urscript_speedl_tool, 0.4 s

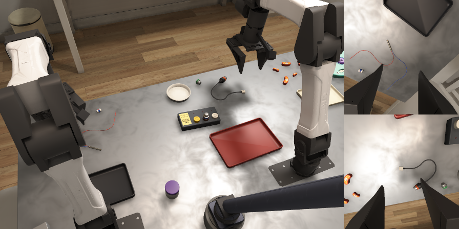R 279 602 712, -3 100 -5, -94 -5 -33, 75. L -274 585 435, -1 100 -2, -72 -2 -69, 73. Camera 719, 1 77 64, 100 -1 0

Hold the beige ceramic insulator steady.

speedl(in_tool([0.000, 0.000, 0.000, 0.00, 0.00, 0.00]), a=5) # right
rq_move(0) # right
speedl(in_tool([-0.076, -0.046, 0.042, -0.01, -0.02, -0.69]), a=5) # left
rq_move(57) # left
